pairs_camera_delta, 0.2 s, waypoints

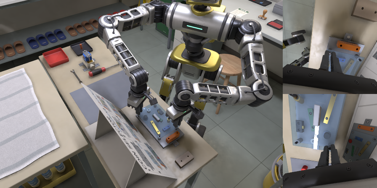R -11 78 970, 0 68 73, -53 62 -58, 8. L 157 130 919, 0 69 73, -82 42 -40, 7. Base. Camera 803, 0 -69 -73

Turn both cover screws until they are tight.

R: position x=+0 y=+0 z=+0 rotation rx=+0.0 ry=+11.7 rz=+12.7 grip=-8 | L: position x=+0 y=+0 z=+0 rotation rx=+0.0 ry=+12.1 rz=+12.7 grip=-7 | base forward=+0 left=+0 turn_left=+0.0
